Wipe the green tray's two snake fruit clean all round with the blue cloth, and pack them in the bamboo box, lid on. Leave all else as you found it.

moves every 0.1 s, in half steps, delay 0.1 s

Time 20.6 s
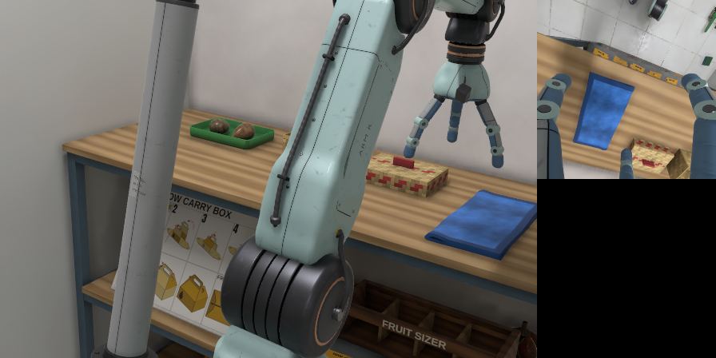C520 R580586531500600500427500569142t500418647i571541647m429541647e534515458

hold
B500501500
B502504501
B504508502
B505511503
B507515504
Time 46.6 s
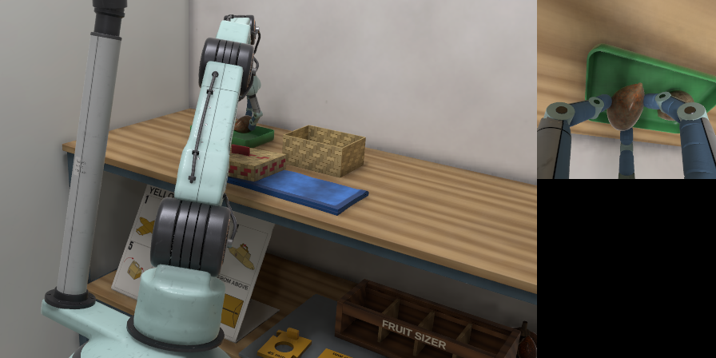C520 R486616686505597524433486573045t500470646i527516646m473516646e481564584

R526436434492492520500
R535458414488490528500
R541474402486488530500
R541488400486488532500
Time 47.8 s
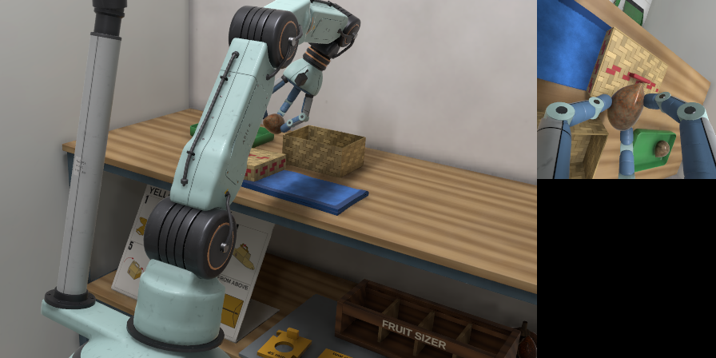C520 R508604626444582489433463565045t500470646i527516646m473516646e501546556

R533562418484490524500
R526578436486492520500
R516568462488494520500
R508550482490496520500
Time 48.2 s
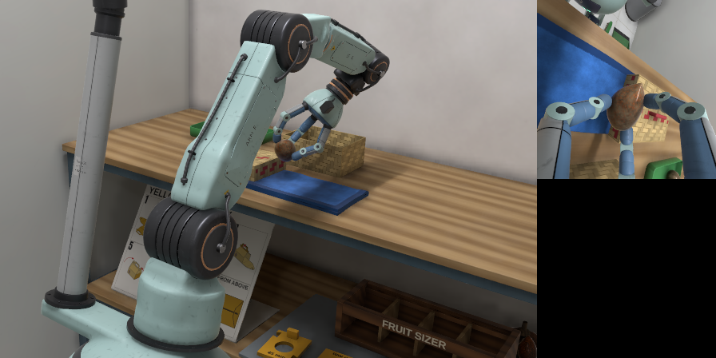C520 R514617609432570477436458564045t500470646i527516646m473516646e507550558

R504526494494498512500
R500508500
hold
R500500500
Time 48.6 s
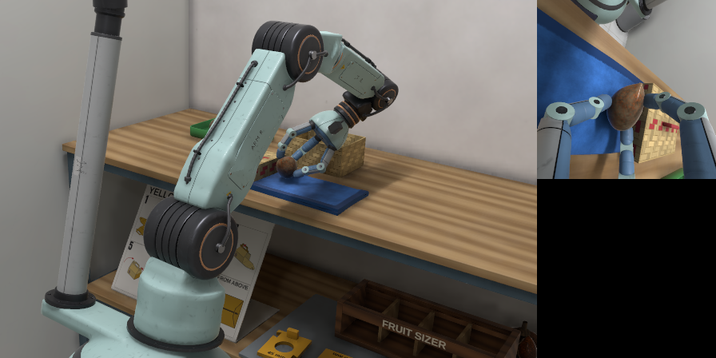C520 R514622608427563474438456565045t500470646i527516646m473516646e510552560

R502502500
R504512496
R510520492
R520514484502502498500
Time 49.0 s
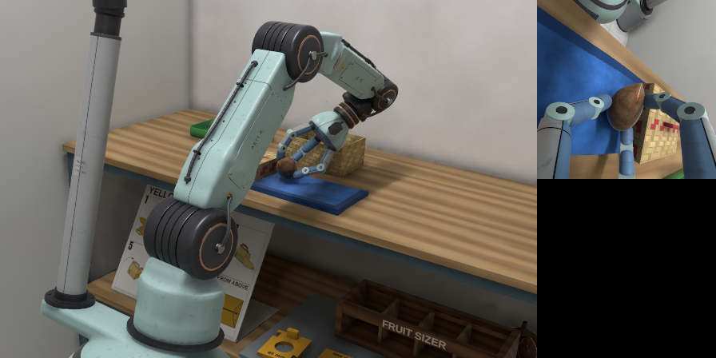C520 R515624608427563474438456565045t500470646i527516646m473516646e510553560

R526504480506502494500
R518500480514504486500
R506498484520506480500i486494495m512491495
R500498484522508476500
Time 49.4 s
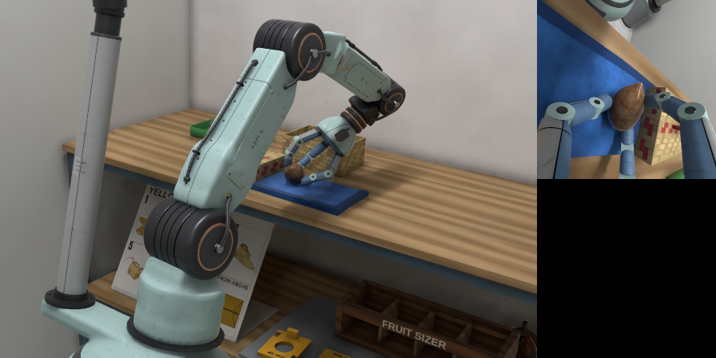C520 R519625604431570481437455563045t500471646i528516646m474517646e508548554

R498498484524508476500
R498498486526506476500
R498498486526508474500
R496498484524508474500
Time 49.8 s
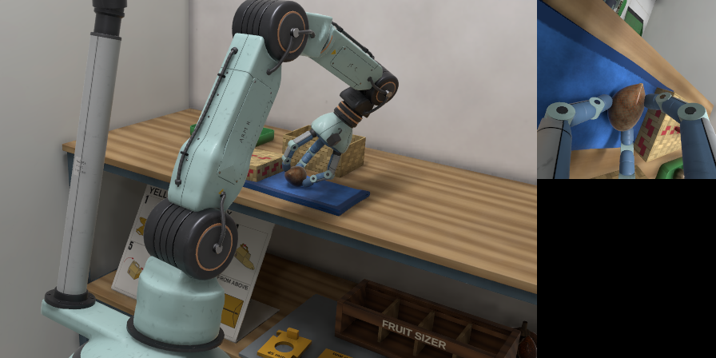C520 R519625601444583500433455558045t500471646i527517646m473516646e497538542

R496498484526508474500
R496500486526508474500
R496500486524508476500
R496500486526508476500
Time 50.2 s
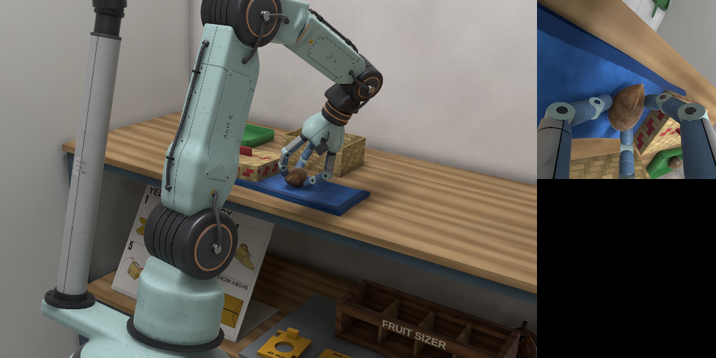C520 R519625599461590520428457554045t500471646i526517646m473516646e485532529

R496502486526508476500
R496500486526508476500t500509497i488492496m514492495
R496500486526508476500
R496502486526508476500
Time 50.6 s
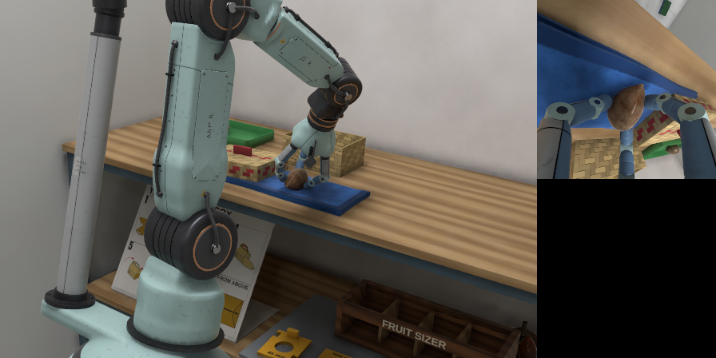C520 R518625596479589541423459550045t500471646i527517646m473516646e472529518

R496502486526506478500
R496500486526506476500
R498498486522508476500
R504498484508508476500
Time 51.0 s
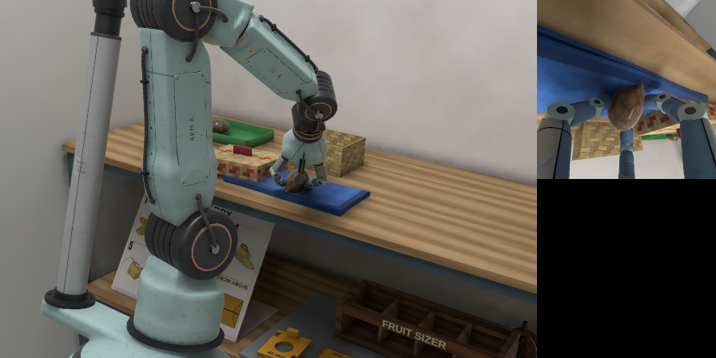C520 R518625594497581559419464546045t500471646i527517646m473516646e461529509

R512498486492508476500
R514498492484508480500
R512498496482508484500
R510500498480506486500
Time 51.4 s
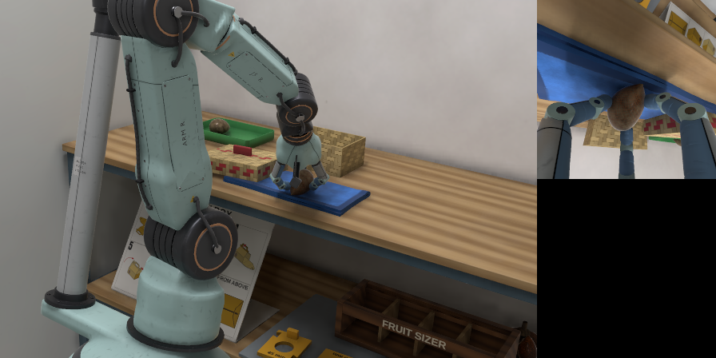C520 R521625591514583554417480552045t500471646i527516646m473516646e460530502

R510500498480504486500
R508500500478506488500
R508500500476506488500
R508500500474506486500
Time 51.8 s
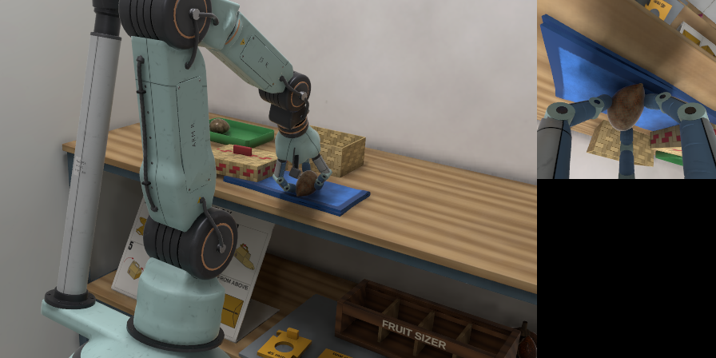C520 R523625591524589540418497558045t500471646i527516646m473516646e467529501

R510500500470508484500
R512500502468508484500
R512502502468508484500
R512502500468508482500
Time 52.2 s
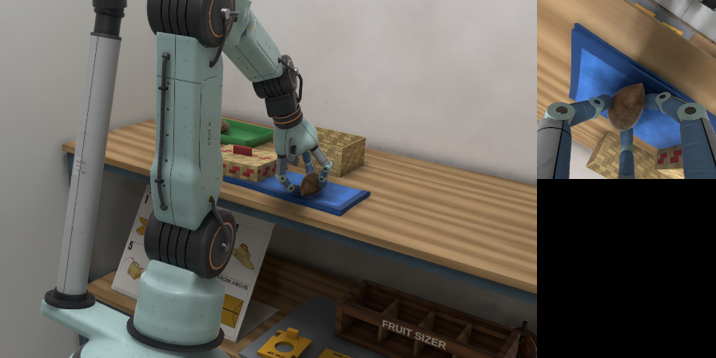C520 R525625590536591518422520560045t500471646i527516646m473516646e476529508

R512502500470508482500
R510504502470508482500
R510504502468508482500
R510504502468508482500
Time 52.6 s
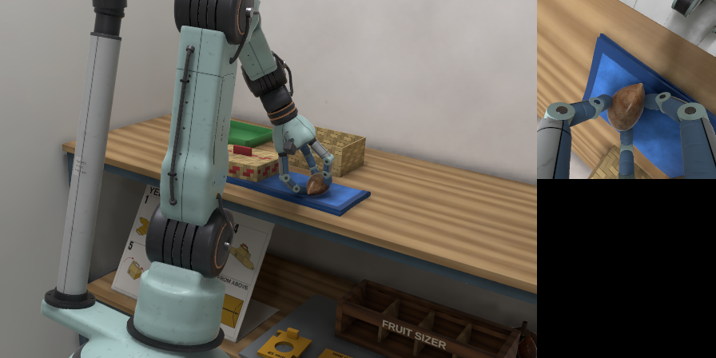C520 R528625590549587494430544557045t500471646i527516646m473516646e482530520

R512504500468508482500
R512504500470508482500
R512506500468508482500t500511496i486491495
R512508500468508482500
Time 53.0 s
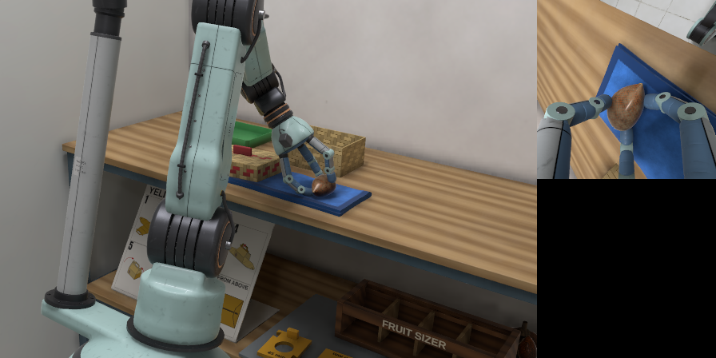C520 R531625589560575471441565548045t500471646i527516646m473516646e485533536

R510506500470506482500
R510506498474506484500
R510508498478506488500
R506504500488502492500
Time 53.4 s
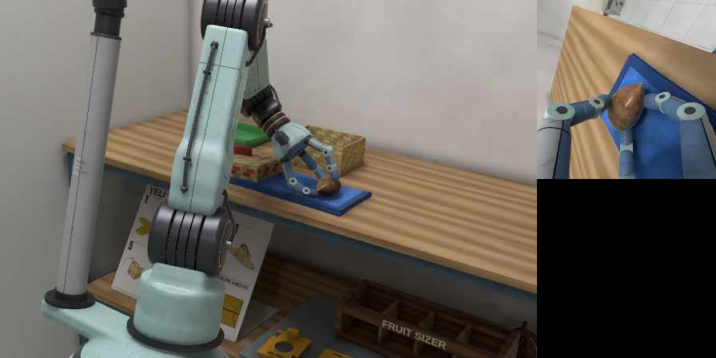C520 R533626589566559454453581535045t500471646i527516646m473516646e487538549

hold
R500502498500500500500
hold
R500502500i487493495
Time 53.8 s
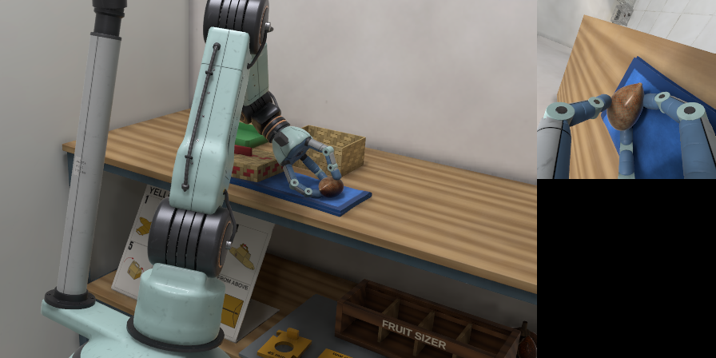C520 R534626589568555451455583532045t500470646i527515646m473515646e487539550

Rt500505498i493496497m507496497
Rt500493500i504503500m496503500
Rt500485501i512507501m488507501
Rt500484501i514508501m486508501
Rt500488500m488507501
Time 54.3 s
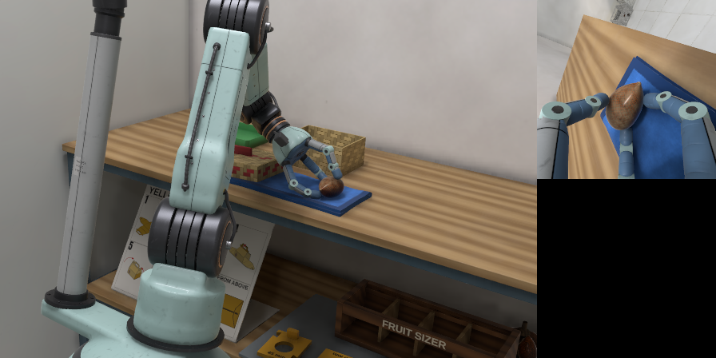C520 R534626589567556451455583532059t500461647i532518646m468518646e487539550

Rt500496500i509506500m490506500
Ri507505500m491506500
R498498502502500502500t500501500i507505500m492506500
R488478508508500510500i506505500m493506500
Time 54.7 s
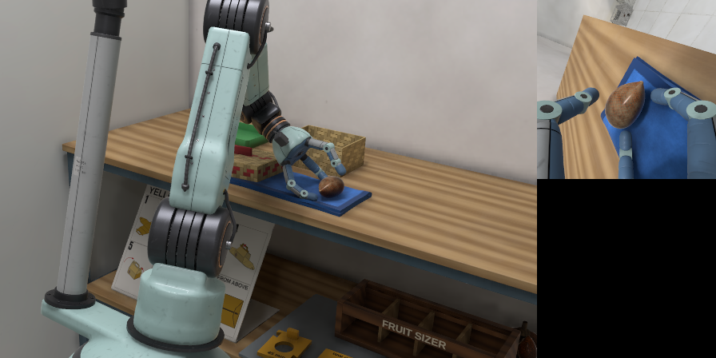C520 R534626589567556451455583533074t500453647i539521646m461521646e487539549

R480458514516500520500m493506500
R488462506528498532500i501502500m498503500
R504478492538496540500i497498500m503498500
R512486484542496544500m505497500
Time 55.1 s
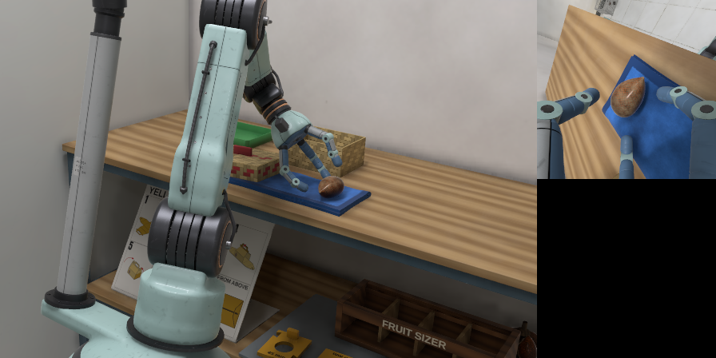C520 R531620590556574462440567544083t500454647i544526646m455527646e485533534

R514490484544496544500
R514492486544496544500i498499500
R514494484544496544500m501499500
R514494482544496542500
